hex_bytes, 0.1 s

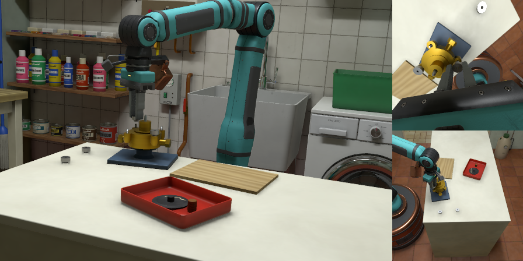R -151 230 1274, 0 100 0, -60 0 80, 22. Camera 351, 1 21 98, 100 -6 0

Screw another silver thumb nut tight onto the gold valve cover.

7FB80481D800800800FFF
